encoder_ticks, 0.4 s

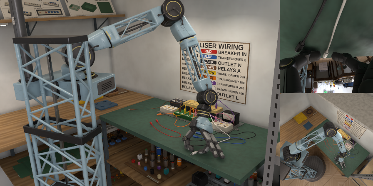R joints 40 66 -21 104 -2 33 60, 257 -497 849, -48 7 -87, -33 -94 11, 26, tips 0 -26 158, 30 125 156, 0 23 160, -30 125 156. Torso joints 706. Camera -857 -792 1505, 85 45 -29, 45 -89 -5
2505,2803,1808,3226,2031,2425,2725,26,0,-26,158,30,125,156,0,23,160,-30,125,156,706

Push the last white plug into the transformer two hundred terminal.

2506,2803,1808,3226,2031,2423,2726,19,0,-21,158,30,126,157,0,18,160,-30,125,156,706
